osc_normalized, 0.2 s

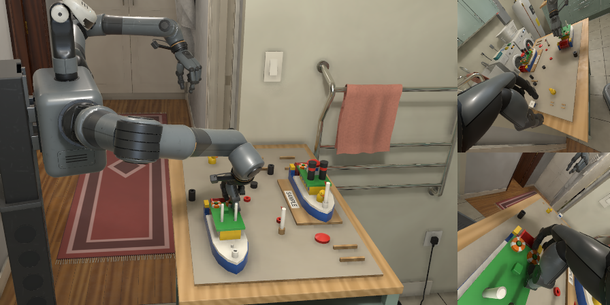R 456 -278 955, 5 1 -100, 15 99 2, 22, tips 17 19 107, 26 71 109, 6 44 68, -13 41 60. L 499 296 1131, -2 0 -100, -50 87 1, 19, tips 16 -22 124, 26 -71 125, 6 -44 75, -13 -40 66. Base. Camera -42 -1426 1711, 35 84 -42, 93 -37 4

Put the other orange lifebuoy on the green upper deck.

[0.003, 0.003, 0.056, 0.000, 0.000, 0.000, 0.54, 0.006, 0.001, -0.001, 0.000, 0.000, 0.000, 0.000, 0.000, 0.000, 0.000, 0.000, 0.000, 0.000, 0.000, 0.000, 0.000, 0.000, 0.000, 0.59, 0.000, 0.000, 0.000, 0.000, 0.000, 0.000, 0.000, 0.000, 0.000, 0.000, 0.000, 0.000, 0.000, 0.000, 0.000]
